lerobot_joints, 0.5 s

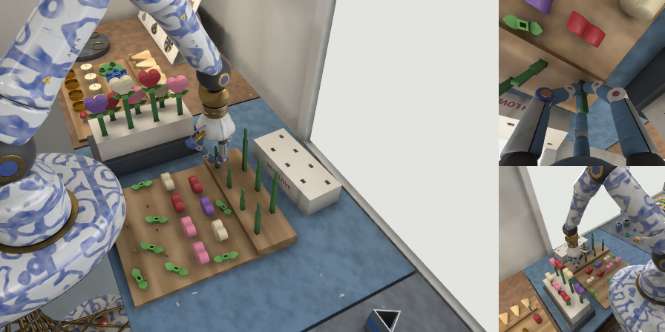R joints -9 39 0 112 0 28 -74, 483 66 68, 0 -1 -100, 11 99 0, 5, tips 0 -10 146, 10 5 146, -10 5 146. Torso joints 588. Base. Camera 131 -592 792, 40 58 -71, 84 -54 4
{"j1.pos": -9.2, "j2.pos": 39.2, "j3.pos": -0.2, "j4.pos": 112.3, "j5.pos": -0.4, "j6.pos": 28.3, "j7.pos": -74.3, "grip.pos": 4, "thumb_x.pos": 0.0, "thumb_y.pos": -9.8, "thumb_z.pos": 145.7, "index_x.pos": 9.9, "index_y.pos": 4.6, "index_z.pos": 146.5, "middle_x.pos": -10.1, "middle_y.pos": 5.0, "middle_z.pos": 146.4, "t1.pos": 588.3, "forward.pos": 0.0, "left.pos": 0.0, "turn_left.pos": 0.0}

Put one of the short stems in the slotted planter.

{"j1.pos": -8.9, "j2.pos": 35.7, "j3.pos": 0.0, "j4.pos": 112.5, "j5.pos": -0.6, "j6.pos": 31.6, "j7.pos": -74.3, "grip.pos": 0, "thumb_x.pos": 0.0, "thumb_y.pos": -7.3, "thumb_z.pos": 144.4, "index_x.pos": 3.6, "index_y.pos": 1.7, "index_z.pos": 142.9, "middle_x.pos": -3.7, "middle_y.pos": 3.1, "middle_z.pos": 143.6, "t1.pos": 588.3, "forward.pos": 0.0, "left.pos": 0.0, "turn_left.pos": 0.0}
